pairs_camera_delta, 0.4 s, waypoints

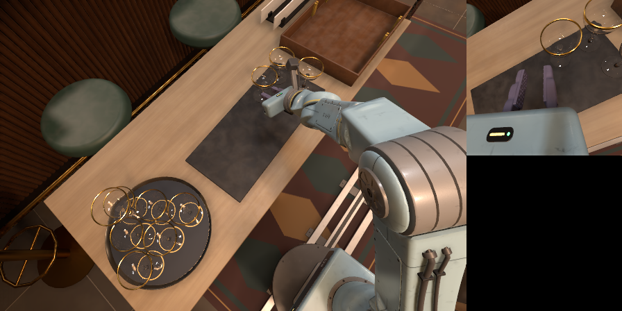R 123 -196 688, -45 -47 76, 84 -52 17, 28. Base. Camera 731, -5 -38 -93

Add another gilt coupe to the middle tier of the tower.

position x=+19 y=-14 z=+20 rotation rx=+0.0 ry=+0.1 rz=+0.1 | base forward=+0 left=+1 turn_left=+0.0
